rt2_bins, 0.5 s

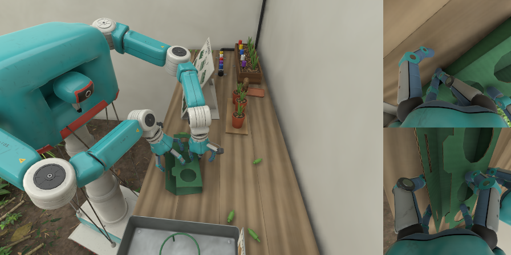R 443 51 45, 35 20 -91, 91 -29 29, 83, tips 0 -47 123, 50 0 123, 0 50 123, -51 0 123. L 530 102 22, 3 0 -100, 50 -86 1, 0, tips 0 -19 114, 40 0 123, 0 -25 132, -20 0 131. Camera 728 -400 656, -32 69 -65, 91 41 -1

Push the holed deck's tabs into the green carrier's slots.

0 128 128 128 128 128 128 96 128 128 128 124 128 128 128 127 128 129 128 128 128 127 131 127 129 128 255 128 128 128 128 128 128 128 128 128 128 128 128
